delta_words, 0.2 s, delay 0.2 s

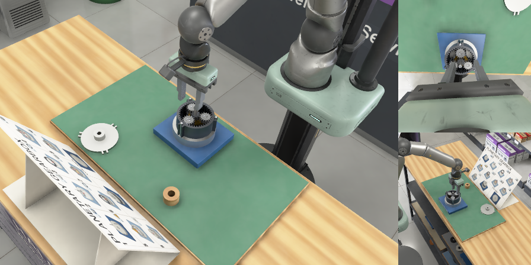R 32 710 707, 0 100 0, -80 0 59, 43. Camera 866, 6 76 65, 100 -8 0

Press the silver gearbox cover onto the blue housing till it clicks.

R left 97 near 8 cw 2 open 3
